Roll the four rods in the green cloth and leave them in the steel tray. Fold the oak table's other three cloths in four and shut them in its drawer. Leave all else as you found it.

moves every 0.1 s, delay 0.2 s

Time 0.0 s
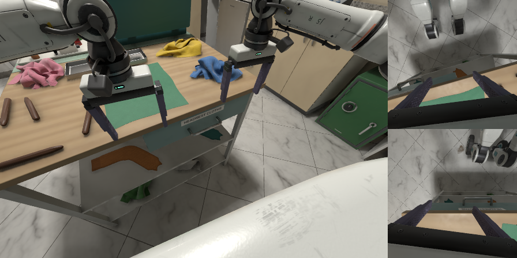C551 R543587359500600500406500467128e600531311 L462584317500600500406500467128e402520271 E480551

hold
E510498
E535493
E568486
E599480
E616476
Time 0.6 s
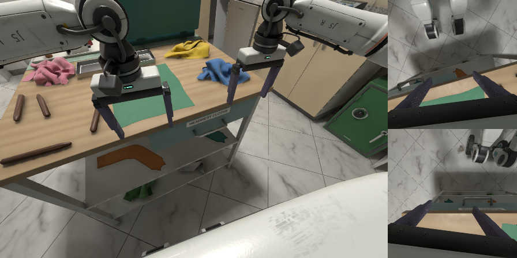C549 R559587352500600500402500479128e609531298 L473584321500600500402500479128e408521282 E487549

E617476
E599480
E567487
hold
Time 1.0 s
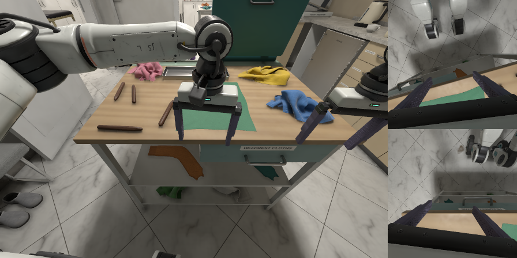C544 R608589308500600500404500528128e627533236 L518586321500600500404500528128e443523318 E515543

hold
hold
hold
hold
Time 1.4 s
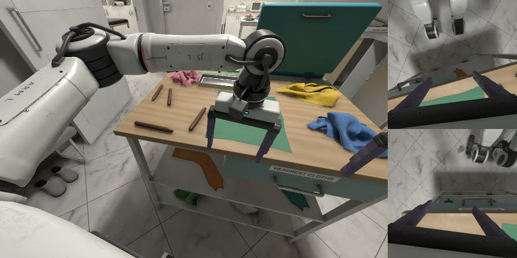C542 R617590294500600500408500539128e627533221 L529587318500600500408500539128e454523324 E522542

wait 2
R500498500 L500498500
R500493500e500493500 L500493500e500493500
R500486500e500485500 L500486500e500485500
R500480500e500480500 L500480500e500480500
R500476500e500479500 L500476500e500478500
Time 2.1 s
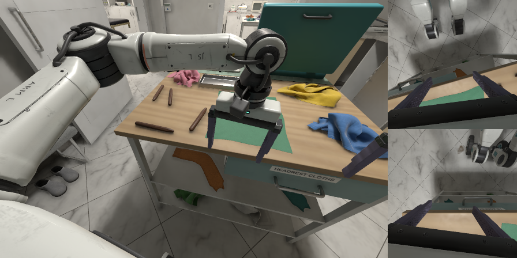C542 R617589294500600500408500539128e627532220 L529586318500600500408500539128e454522324 E522542

R500473500e500477501 L500473500e500477499
R500478500e500480500 L500478500e500480500
R500481500e500481500 L500481500e500481500
R500483500e500481500 L500483500e500481500
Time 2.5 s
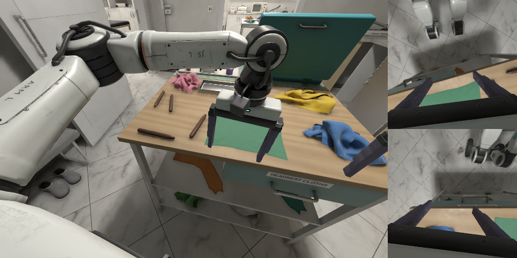C542 R617587294500600500408500539128e627532221 L529584318500600500408500539128e454521324 E522542

R500482500e500481500 L500482500e500481500
R500481500e500481500 L500481500e500481500
R500480500e500481500 L500480500e500481500
R500481500e500481500 L500481500e500481500
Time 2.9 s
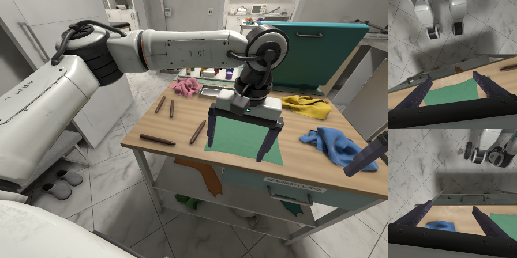C542 R617588294500600500408500539128e627532221 L529585318500600500408500539128e454521324 E522542

R500482500e500481500 L500482500e500481500
R500482500e500481500 L500482500e500481500
R500481500e500481500 L500481500e500481500
R500481500e500481500 L500481500e500481500
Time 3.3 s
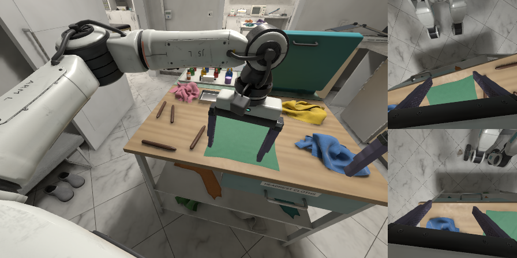C542 R617588294500600500408500539128e627532221 L529585318500600500408500539128e454521324 E522542

R500485500e500482500 L500485500e500483501
R500491500e500487500 L500491500e500488501
hold
hold
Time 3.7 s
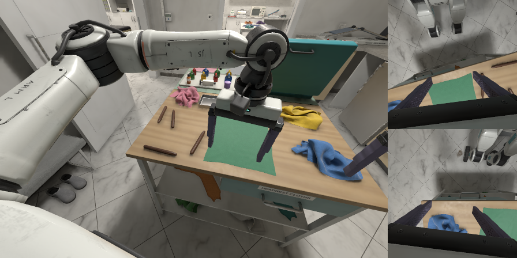C542 R617589294500600500408500539128e627533221 L529586318500600500408500539128e454522324 E522542

hold
hold
hold
B503500501
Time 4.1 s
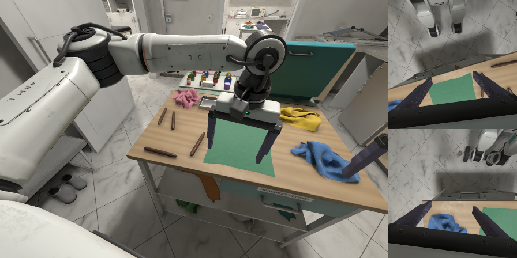C542 R617590294500600500408500539128e627534220 L529587318500600500408500539128e454523324 E522542

B514500505
B529500512
L501502503 B542501517
B546501518
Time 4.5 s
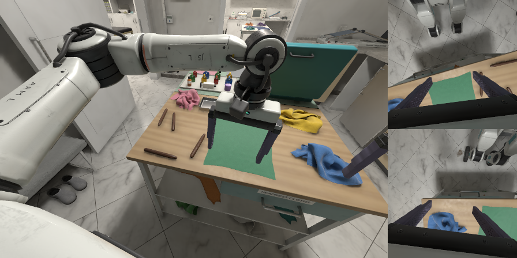C542 R617589294500600501408500539128e627534221 L529586318500600501408500539128e454523325 E522542

B541501516
B529500512
B512500505
hold
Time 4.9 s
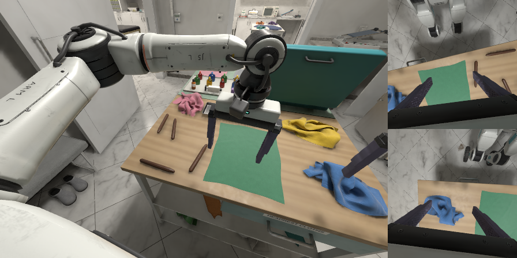C543 R617590294500600500408500539128e627533220 L529587318500600500408500539128e454523323 E522542

B498500500
B501500501
B504500501
B505500501
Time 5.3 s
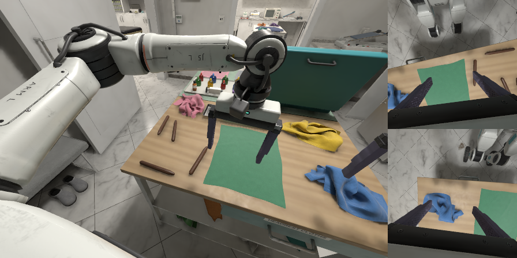C542 R617589294500600500408500539128e627534221 L529587318500600500408500539128e454523324 E522542

B505500502
B506500503
B507500503
B507500503
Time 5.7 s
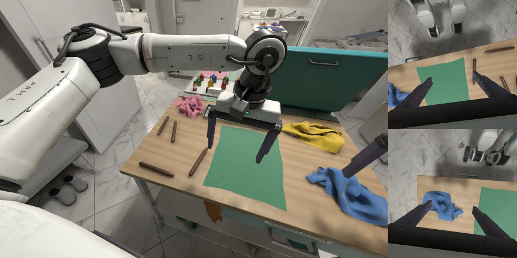C542 R617589294500600500408500539128e627534221 L529587318500600500408500539128e454523324 E522542

B508500503
B509500503
B509500503
B509500504
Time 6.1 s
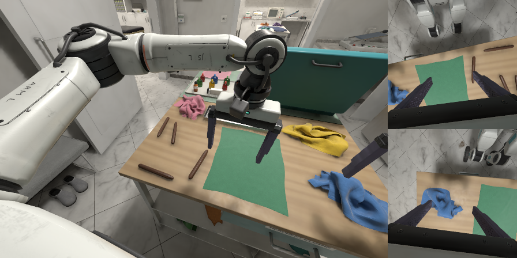C542 R617589294500600500408500539128e627534221 L529587318500600500408500539128e454523324 E522542

B509500504
B510500504
B511500504
B511500504
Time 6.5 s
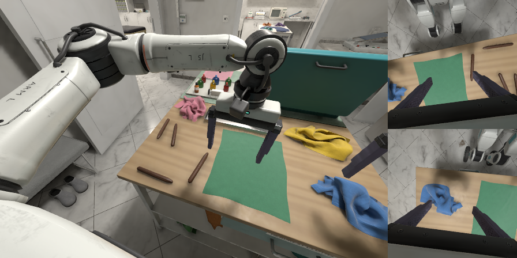C542 R617589294500600500408500539128e627533221 L529587318500600500408500539128e454523324 E522542

B510500504
B510500505
B510500505
B510500504
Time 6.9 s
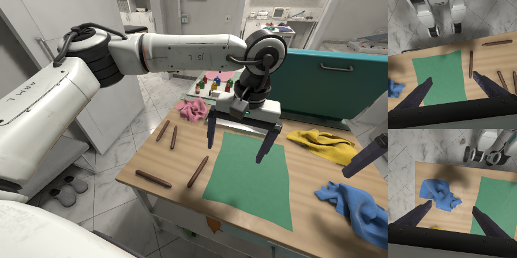C542 R617589294500600500408500539128e627533221 L529587318500600500408500539128e454523324 E522542

B510500503
B510500504
B510500504
B509500504
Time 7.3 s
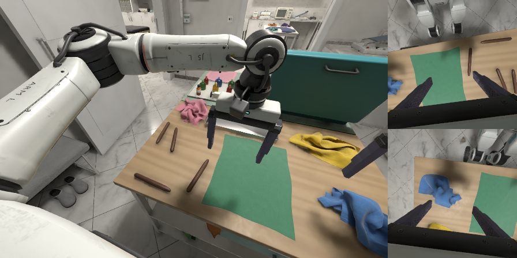C542 R617589294500600500408500539128e627533221 L529587318500600500408500539128e454523324 E522542

B508500503
B507500503
B507500503
B506500502
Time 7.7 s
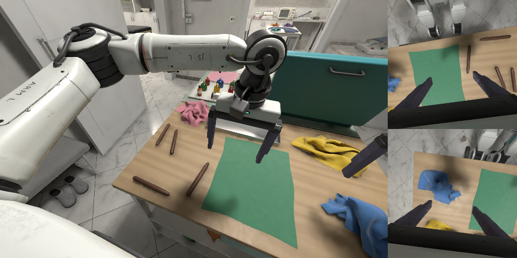C542 R617589294500600500408500539128e627533220 L529587318500600500408500539128e454523324 E522542

B506500502
B505500502
B504500502
B503500501
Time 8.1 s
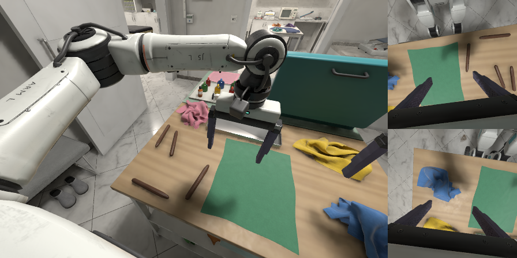C542 R617589294500600500408500539128e627533220 L529587318500600500408500539128e454523324 E522542

hold
hold
hold
hold
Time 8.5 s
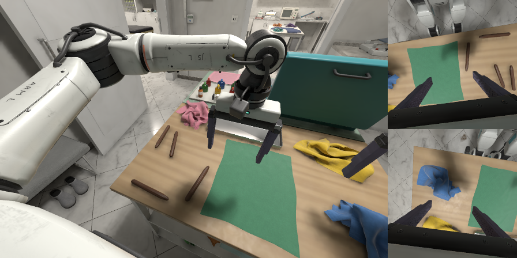C542 R617589294500600500408500539128e627533220 L529587318500600500408500539128e454523324 E522542

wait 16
E493504
E471516
E443533
E423545
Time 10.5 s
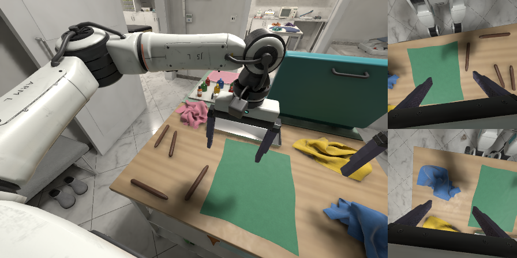C544 R615589299500600500407500536128e627533225 L525586319500600500407500536128e450523322 E520543

E424545
E445533
hold
hold
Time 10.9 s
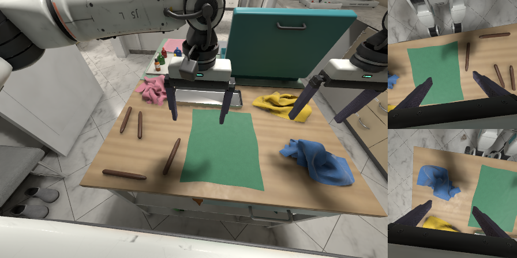C554 R589586333500600500400500506128e623530267 L497583325500600500400500506128e425519306 E502554

hold
hold
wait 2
L493509497500502500495
L485519493500503500500
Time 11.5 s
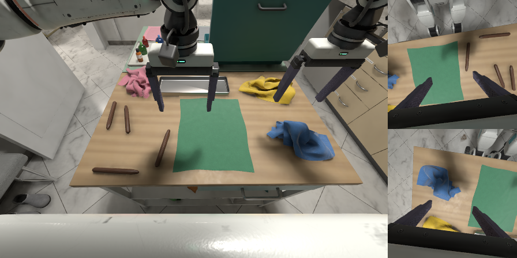C555 R584585337500600500400500502128e621529272 L494582325500600500400500502128e422519303 E500555

L478525491500504500500
L475529490500506500500
L473532489500506500495
L474533488500506500500
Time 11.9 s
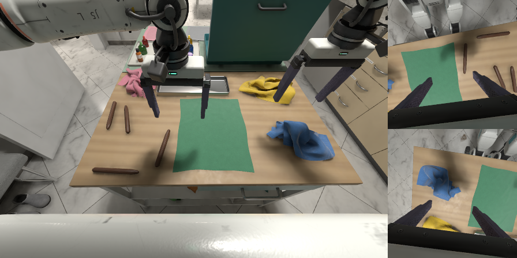C555 R584585337500600500400500502128e621529272 L486591322500600500400500507123e412524301 E500555

L475533489500506500495
L478532491500505500500
L484530493499503501495
L490527495499502501500
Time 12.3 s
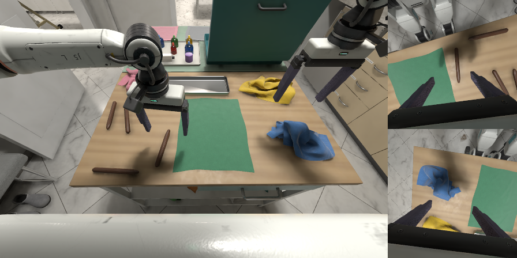C555 R584585337500600500400500502128e621529272 L475606318501600501401500516114e401532297 E500555

L495524498500501500495
L498522500
L500520500500500500495e502507501
L501518500e504505502
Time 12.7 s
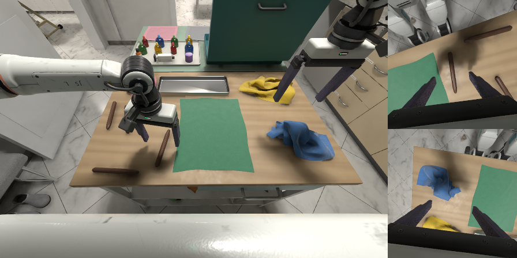C555 R584585337500600500400500502128e621529272 L471618316500600500402500519104e400538296 E500555

L500515500500500500495
L499512500
L500506500501500500495
L500502500
